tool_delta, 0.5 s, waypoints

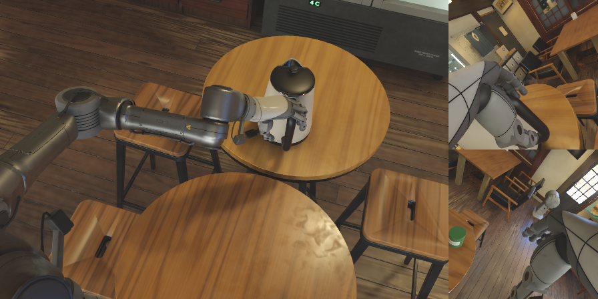R -91 656 166, 0 100 0, 95 0 -31, 104, tips 9 -10 133, 25 112 135, 7 113 135, -11 113 131. L 185 1000 798, 36 93 12, -88 38 -29, 65, tips 12 -10 134, 25 -91 135, 6 -92 135, -10 -95 131. Camera 2179, 2 80 59, 100 -3 0

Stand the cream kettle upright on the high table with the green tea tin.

R499498500500500500500 L465555478500500500501t500500500i500500500m500500500r498504500
